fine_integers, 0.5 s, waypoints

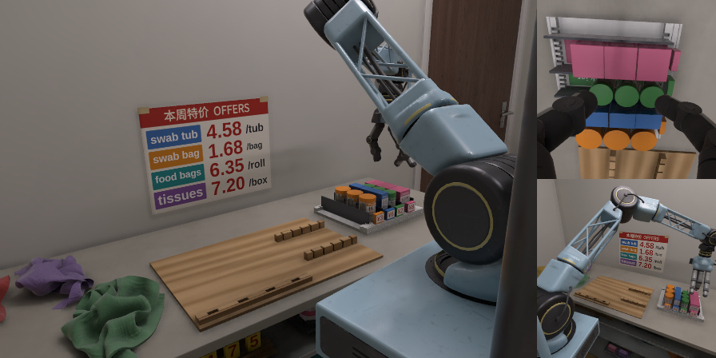R 608 -526 192, 0 0 -100, -100 7 0, 59, tips 0 -42 175, 30 125 157, 0 40 178, -30 118 162. Camera -156 552 499, 76 -58 -28, -61 -79 -4
60770,-52645,19188,-21393,22940,-17,5929,0,-4234,17537,3035,12508,15657,0,4024,17820,-3034,11849,16249

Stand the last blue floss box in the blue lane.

done
